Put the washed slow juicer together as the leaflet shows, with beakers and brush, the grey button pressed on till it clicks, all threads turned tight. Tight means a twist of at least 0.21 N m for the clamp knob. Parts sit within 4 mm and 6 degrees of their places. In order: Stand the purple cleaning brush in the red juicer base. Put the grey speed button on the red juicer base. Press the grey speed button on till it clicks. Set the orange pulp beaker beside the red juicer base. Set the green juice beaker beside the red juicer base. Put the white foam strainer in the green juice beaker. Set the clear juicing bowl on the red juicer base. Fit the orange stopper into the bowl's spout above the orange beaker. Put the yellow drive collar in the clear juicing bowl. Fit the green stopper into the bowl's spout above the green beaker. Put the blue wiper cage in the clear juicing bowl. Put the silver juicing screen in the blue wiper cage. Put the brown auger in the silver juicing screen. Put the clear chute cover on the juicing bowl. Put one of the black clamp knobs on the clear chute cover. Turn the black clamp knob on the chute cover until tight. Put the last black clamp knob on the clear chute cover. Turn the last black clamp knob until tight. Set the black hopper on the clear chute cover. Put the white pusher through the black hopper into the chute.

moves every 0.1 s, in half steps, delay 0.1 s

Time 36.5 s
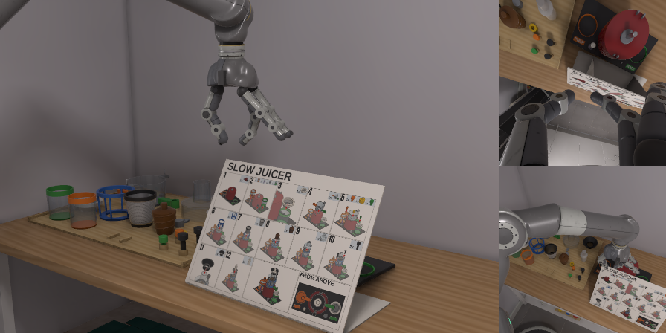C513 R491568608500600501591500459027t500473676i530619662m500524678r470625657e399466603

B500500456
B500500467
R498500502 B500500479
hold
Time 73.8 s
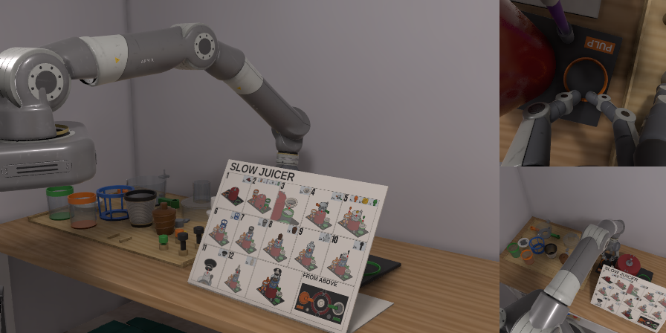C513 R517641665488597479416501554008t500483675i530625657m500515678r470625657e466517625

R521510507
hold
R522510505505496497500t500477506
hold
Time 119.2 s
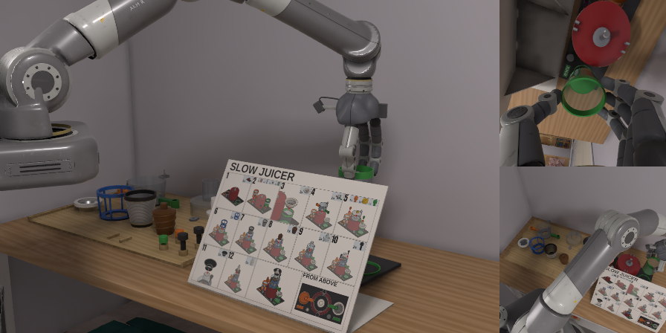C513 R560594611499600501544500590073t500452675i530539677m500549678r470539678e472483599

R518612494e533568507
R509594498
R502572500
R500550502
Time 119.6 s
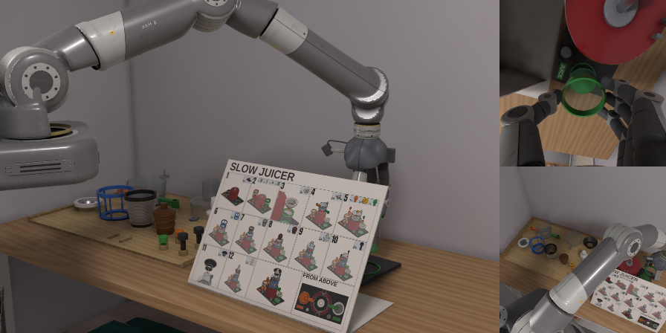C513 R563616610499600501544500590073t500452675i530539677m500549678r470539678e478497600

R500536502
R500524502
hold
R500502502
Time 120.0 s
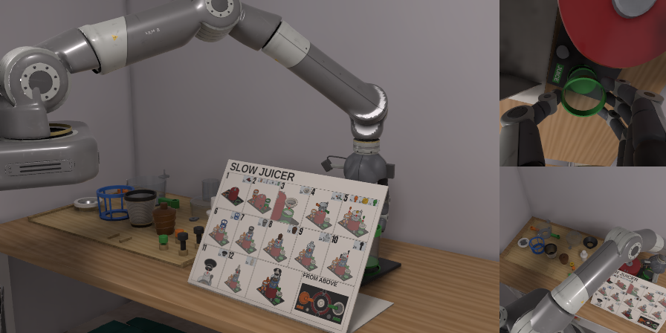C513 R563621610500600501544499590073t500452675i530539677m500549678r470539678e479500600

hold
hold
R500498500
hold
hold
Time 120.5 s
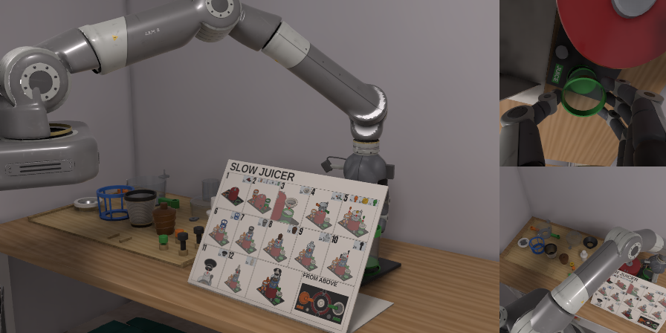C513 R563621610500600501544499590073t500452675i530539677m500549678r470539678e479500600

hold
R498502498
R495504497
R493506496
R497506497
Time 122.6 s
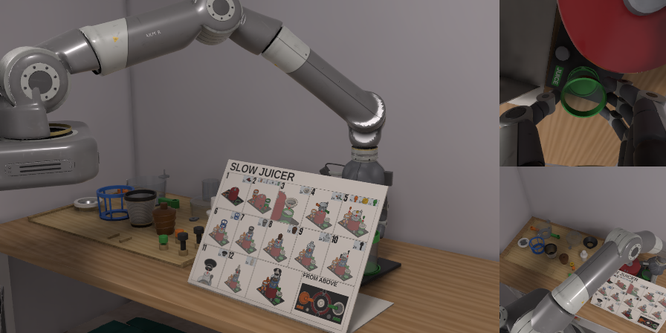C513 R562625609500600501544499590085t500446676i530548678m500555678r470547678e480502600

Rt500495500i500509500m500502500r500509500
hold
Rm500498500
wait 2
R500488500t500494500i500506500m500505500r500506500
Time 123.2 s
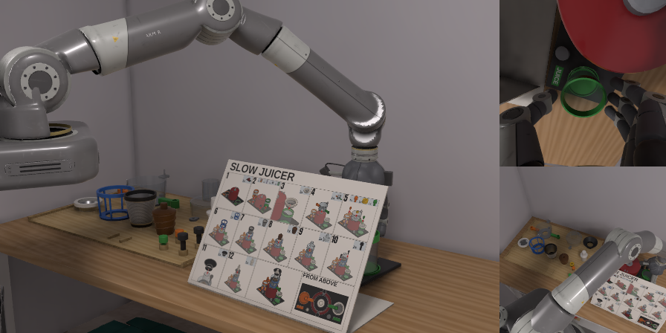C513 R562625609500600501544499590092t500442676i530556678m500557678r470556678e480502600

R500474500t500492500i500508500m500508500r500509500
R498452500
R493436503
R483422513
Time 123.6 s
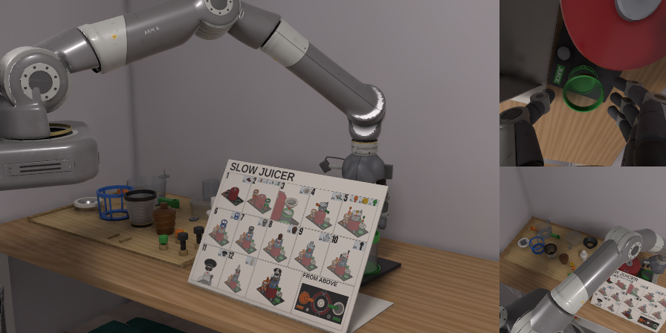C513 R562618610500600501544499590105t500435676i530563678m500564678r470564678e477495600

R466418525
R440428542t500499500e445430527
R416446560500500502500e435434537
R403468569e433442537
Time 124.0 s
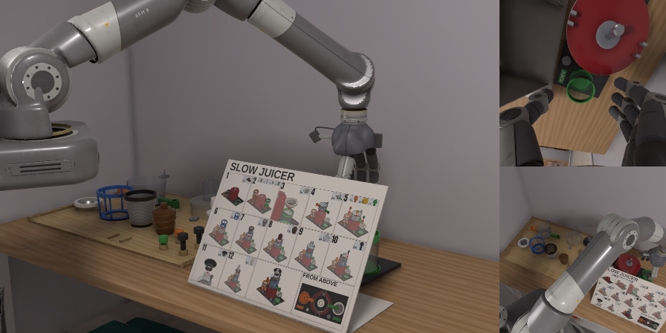C513 R552602617500600502544498590107t500434676i530564678m500564678r470564678e466479605

R401484571500500502500e435450535
R398498572502500502500e438460534
R398504574
R398508574
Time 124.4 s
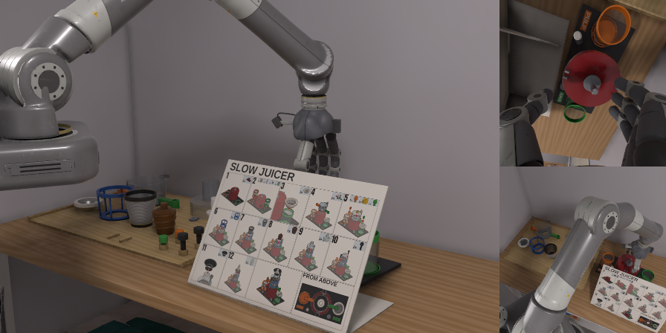C513 R530599632500600502544498590107t500434676i530564678m500564678r470565678e451469612

R398510574502500502500
R399512572
R399510570502500502500
R397510572
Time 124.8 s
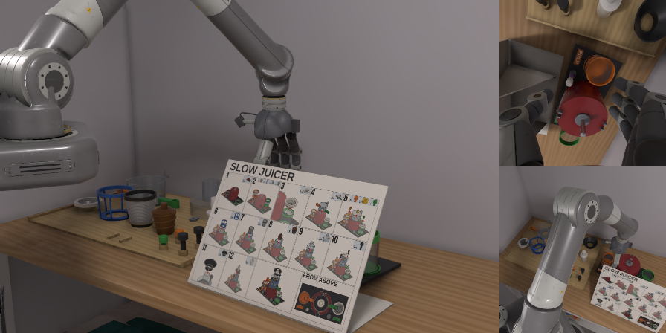C513 R507601649499600503545498590107t500434676i530564678m500564678r470565678e439465618

R399510572502500502500e442494531
R399510572
R400510573502500502500
R399510572
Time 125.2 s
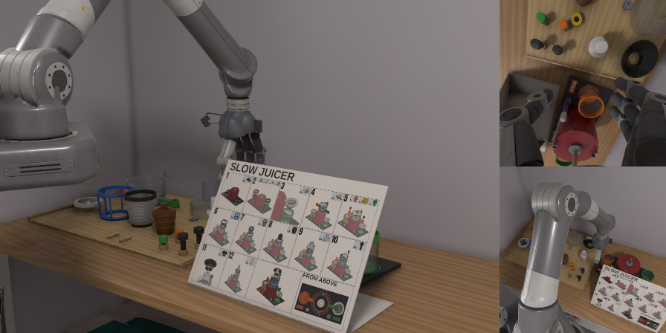C513 R484603665498600504545497589107t500434676i530564678m500564678r470565678e426464624

R398510572
R399510572502498502500
R399510572e443510527
R399510572502500500500e439514528
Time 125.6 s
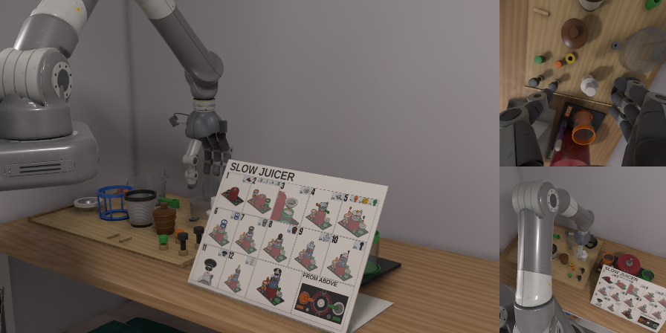C513 R459606683497600505544497590107t500434676i530564678m500564678r470565678e414466630

R398510572e441516526
R399510572503500503500e445518525
R400510573e446522523
R400510573
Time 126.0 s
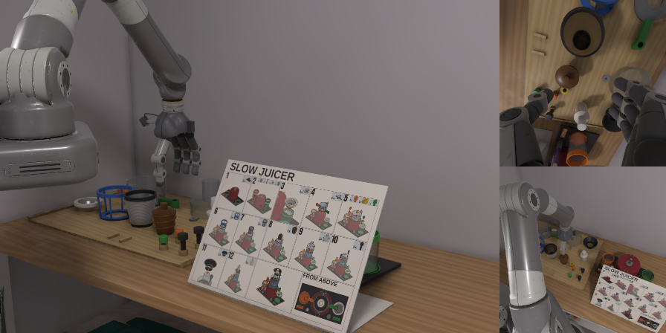C513 R439608697496600506545497589107t500434676i530564678m500564678r470565678e401470636

R399510572502500500500
R399510572
R399510572504500501500
R399510570
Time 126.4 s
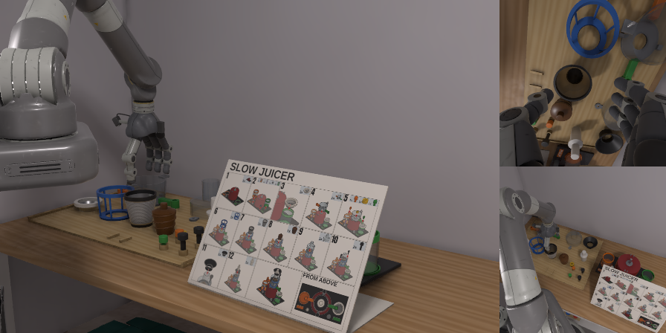C513 R417610713496600506545496589107t500434676i530564678m500564678r470565678e389477641

R401510571
R399510572502500502500
R399514572e452560522
R401522571e454570523
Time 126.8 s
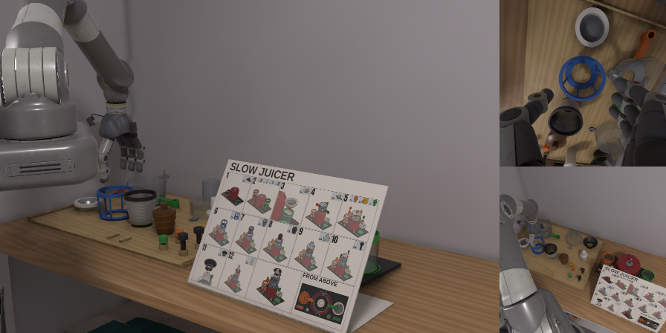C513 R394612729495600507545496589107t500434676i530564678m500564678r470565678e378489646

R406534568504500501500e464578523
R420548558e475586523
R437556546e481588521
R463554529
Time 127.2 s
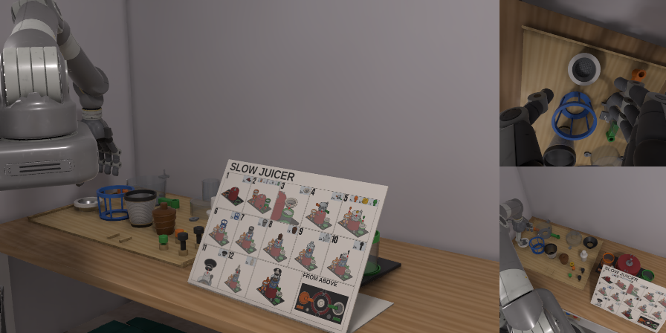C513 R373623744495600507545496589107t500434676i530564678m500564678r470565678e372509651

R483548515
R495538505
R500528502
R502516500
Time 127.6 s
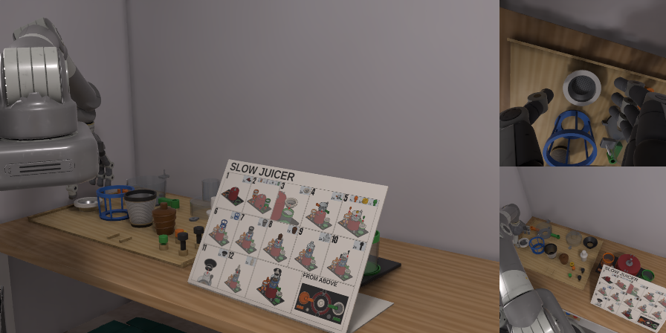C513 R371631746495600508545495589107t500434676i530564678m500564678r470565678e372518653

R502506498
R502502498
hold
hold
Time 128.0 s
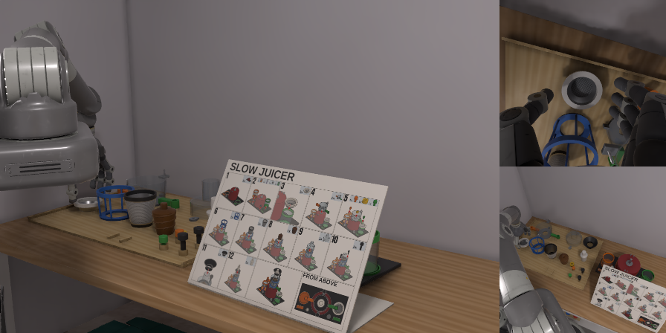C513 R371633746495599509545495589107t500434676i530564678m500564678r470565678e372518653

R502506500
R502516498
R502528498
R500534498
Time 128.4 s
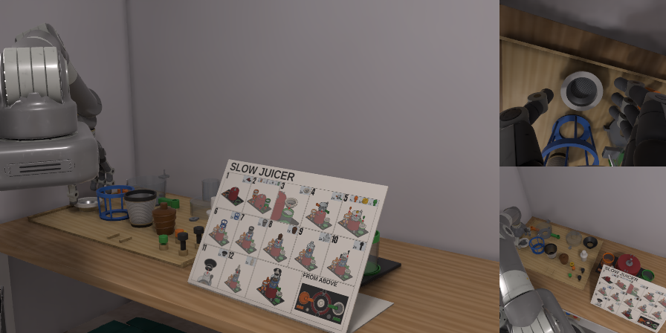C513 R371636746495600508545495589107t500434676i530564678m500564678r470565678e373521653

R500526498
R500516500
R500506500
hold
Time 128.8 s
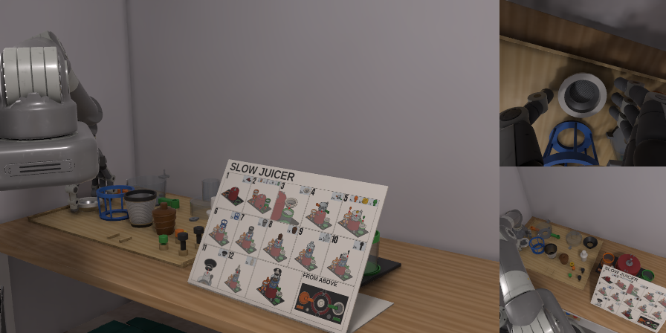C513 R371640746495600508545495589107t500434676i530564678m500564678r470565678e373524653

hold
Rt500504500i500495500m500496500r500495500
Rt500512500i500487500m500488500r500487500
R500500500i500487500m500488500r500487500
Rt500509500i500487500m500488500r500487500
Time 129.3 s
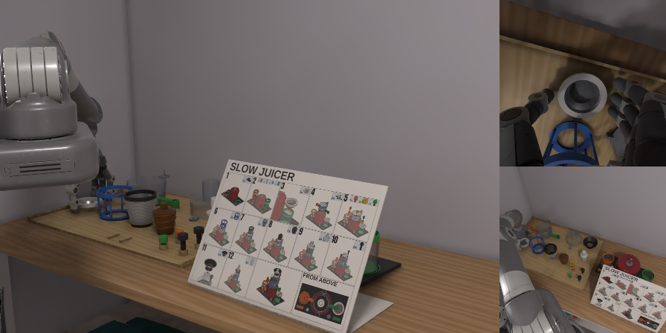C513 R371640746495599509545495589095t500440676i530556678m500558678r470557678e373524653

Rt500505500i500487500m500488500r500488500
Rt500492500i500488500m500501500r500488500
Rt500497500i500501500m500499500r500501500
Rt500505500i500502500m500498500r500501500
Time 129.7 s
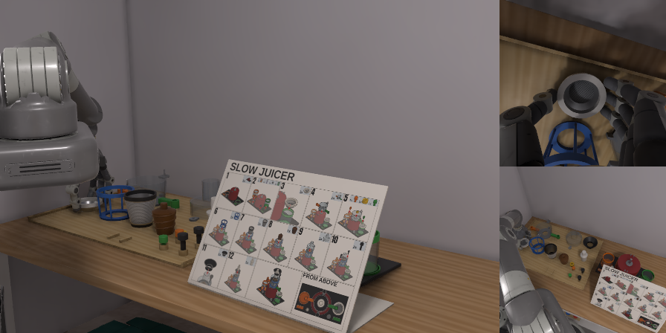C513 R371640746495599509545495589087t500441676i530542678m500552678r470543678e373524653

Rt500517499i500496499m500489499r500495499
Rt500517499i500492499m500488499
Rt500515499i500492500m500487499r500492500
Rt500515499i500492500m500484499r500494500
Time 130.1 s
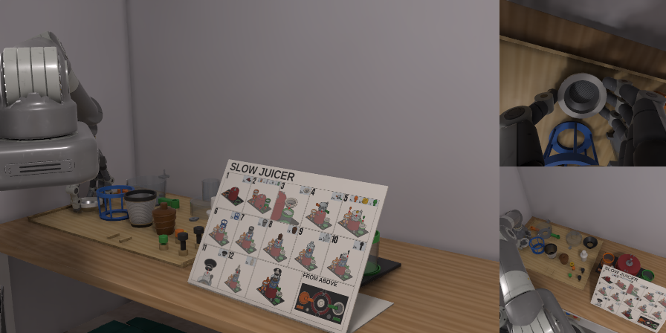C513 R371640746495599509545495589082t500445676i530542678m500551678r470541678e373524653

hold
hold
R500486500i500494499
R500470500
R502444498
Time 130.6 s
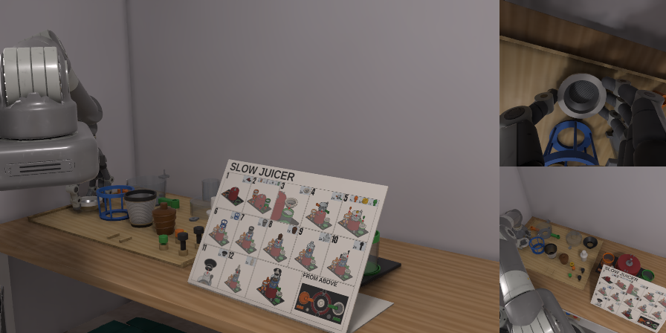C513 R371637746495599509545495589082t500445676i530541678m500551678r470541678e373521653

R508420491
R522398484
R536388473
R554390460
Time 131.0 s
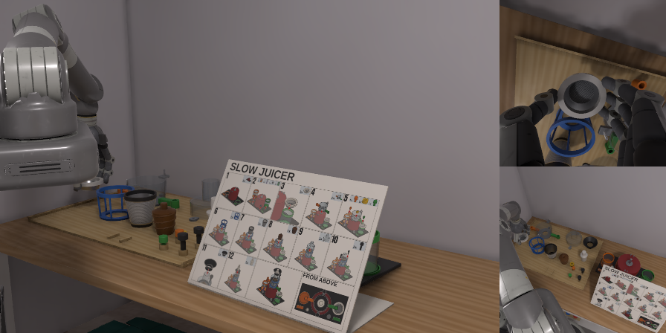C513 R375617743494599509545494589082t500445676i530541678m500551678r470541678e373502649

R570400450e516396465
R584418440
R592432436
R599446429
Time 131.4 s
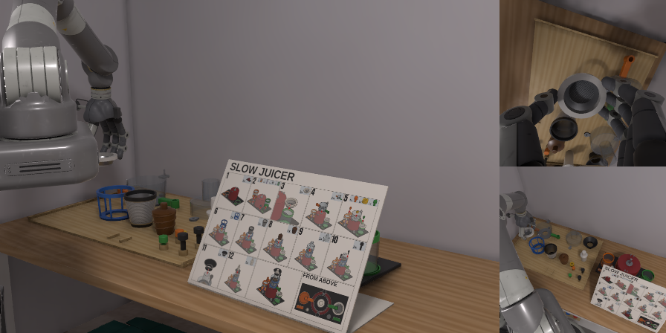C513 R392598731494599510545494589082t500445676i530541678m500551678r470541678e379480641

R604458426
R606468425
R606474425e544452467
R606480425e544460468
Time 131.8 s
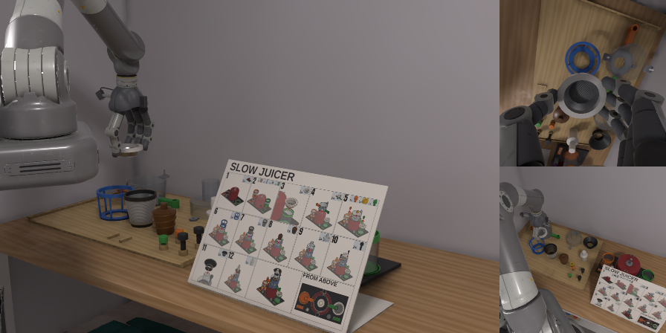C513 R415591715494599509545494589082t500445676i530541678m500551678r470541678e389466632

R607486423e547466471
R607490423
R606494425
R606496425
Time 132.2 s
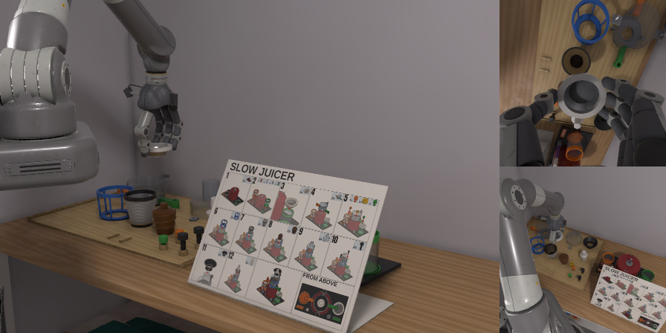C513 R439588698494599509545494589082t500445676i530541678m500551678r470541678e400459626

R607496423
R607496423
R606496425e549492480
R606496425e547496481
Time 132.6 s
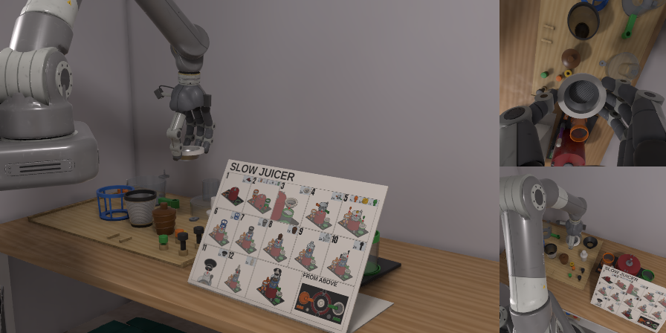C513 R465588679494599509545494589082t500445676i530541678m500551678r470541678e413456620

R604496424e551498480
R607496423e555502481
R607496423e555504481
R606498425e557508482
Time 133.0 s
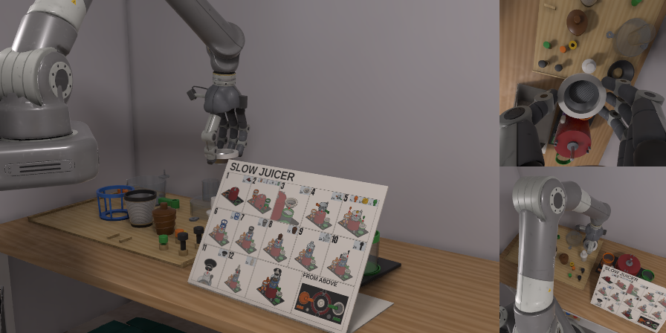C513 R486587664494599509545495589082t500445676i530541678m500551678r470541678e425456616

R604496426e557512482
R604496424500500498500e558514480
R606496425e560518480
R606496425e564522479
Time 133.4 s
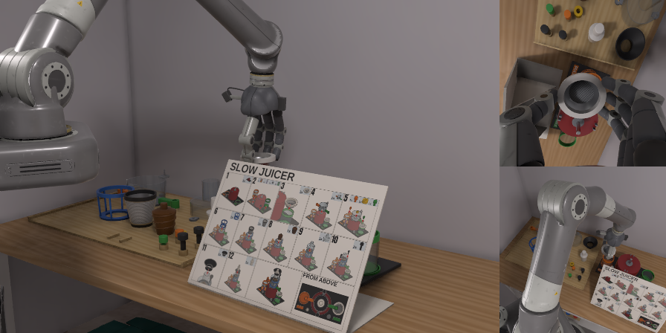C513 R509586648495599509545494589082t500445676i530541678m500551678r470541678e438460612

R606498425e566528477
R606502425e566534477
R604506424e569540476
R604512424e571546472
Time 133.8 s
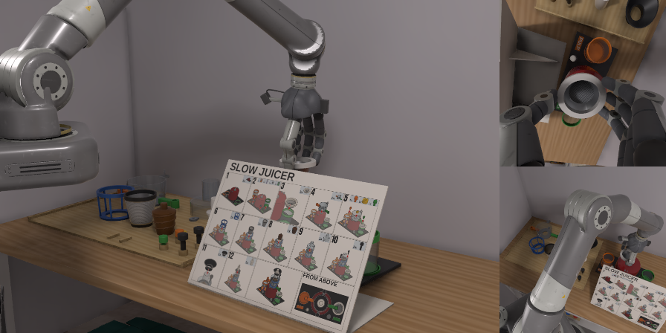C513 R532587631495599509545494589082t500445676i530541678m500551678r470541678e453467606

R604524424e576556471
R600540427e576566471
R592556436
R573574448
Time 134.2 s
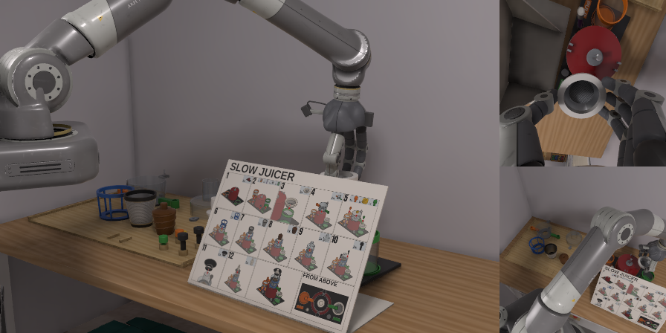C513 R554595615494599509545495589082t500445676i530541678m500551678r470541678e470482600

R551582462
R529574480
R512558492
R502542500
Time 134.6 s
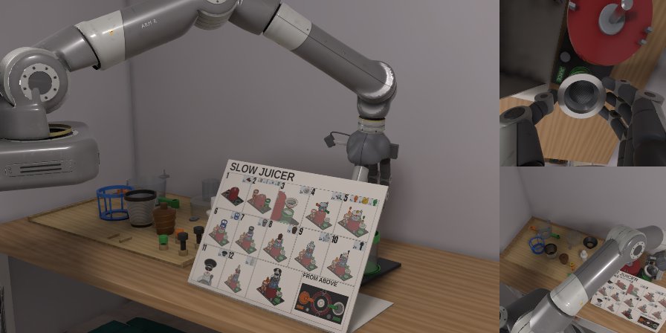C513 R562611609494599509545495589082t500445676i530541678m500551678r470541678e479495596

R500530502
R500518502
hold
hold
